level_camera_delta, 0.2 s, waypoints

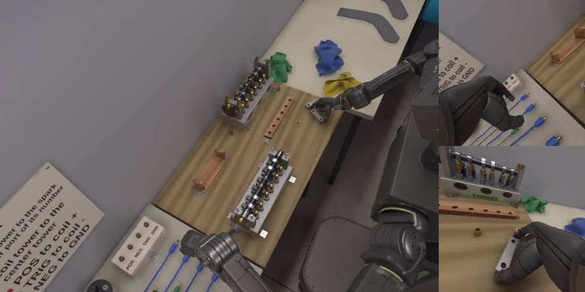R 308 1090 850, -37 91 -19, -46 0 89, 50, tips 13 -2 104, 13 84 105, 6 36 62, -8 34 55, -18 32 50. L -148 897 257, 0 100 0, 84 1 -54, 20, tips 13 -17 104, 13 -62 105, 6 -36 62, -9 -34 56, -18 -33 50. Base. Camera 1108, -8 83 55, 99 10 0

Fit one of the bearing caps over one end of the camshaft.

R500500500500500500482t500506500i500493500m500500500r500500500l500500500 L500500500500500500501t500501500i500500500m500499500r500500500l500500500
